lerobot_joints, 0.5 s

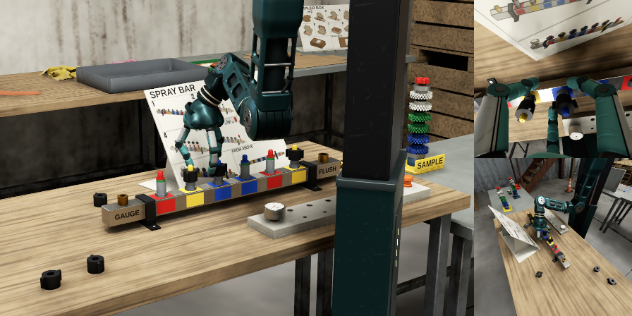R joints 56 4 107 36 -93 121, 321 -243 108, -1 1 -100, -98 -19 1, 60, tips 0 -35 152, 30 17 152, -39 22 154. Torso joints 823. Base. Camera -281 1443 647, 28 -92 -28, -96 -29 0
{"j1.pos": 55.9, "j2.pos": 3.7, "j3.pos": 106.7, "j4.pos": 36.0, "j5.pos": -92.5, "j6.pos": 121.0, "grip.pos": 41, "thumb_x.pos": 0.0, "thumb_y.pos": -35.0, "thumb_z.pos": 152.3, "index_x.pos": 30.2, "index_y.pos": 17.5, "index_z.pos": 152.2, "middle_x.pos": -38.8, "middle_y.pos": 22.4, "middle_z.pos": 153.8, "t1.pos": 823.4, "forward.pos": 0.0, "left.pos": 0.0, "turn_left.pos": 0.0}

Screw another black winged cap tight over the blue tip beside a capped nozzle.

{"j1.pos": 56.5, "j2.pos": 6.8, "j3.pos": 102.9, "j4.pos": 36.3, "j5.pos": -91.4, "j6.pos": 119.6, "grip.pos": 31, "thumb_x.pos": 0.0, "thumb_y.pos": -34.8, "thumb_z.pos": 152.6, "index_x.pos": 30.1, "index_y.pos": 17.2, "index_z.pos": 152.1, "middle_x.pos": -0.8, "middle_y.pos": 0.5, "middle_z.pos": 137.8, "t1.pos": 823.4, "forward.pos": 0.0, "left.pos": 0.0, "turn_left.pos": 0.0}
